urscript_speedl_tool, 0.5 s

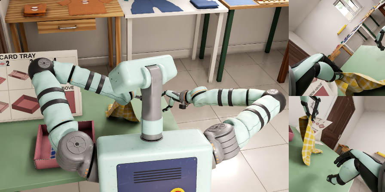R 102 901 1222, -52 85 8, -55 -41 73, 36, tips 13 15 105, 18 64 105, 3 64 106. L -68 800 1155, -7 91 40, 15 41 -90, 0, tips 12 -33 105, 17 -41 105, 3 -40 106. Base. Camera 972, 2 57 82, 100 -3 0

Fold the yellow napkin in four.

speedl(in_tool([0.064, -0.005, 0.068, -0.12, 0.27, 0.10]), a=5) # right
rq_move(141) # right
set_thumb([0.000, 0.000, 0.000]) # right
set_index([0.000, 0.000, 0.000]) # right
set_middle([0.000, 0.000, 0.000]) # right
speedl(in_tool([0.000, 0.000, 0.000, 0.00, 0.00, 0.00]), a=5) # left
rq_move(255) # left
set_thumb([0.000, 0.000, 0.000]) # left
set_index([0.000, 0.000, 0.000]) # left
set_middle([0.000, 0.000, 0.000]) # left
set_base([0.000, 0.000, 0.000])
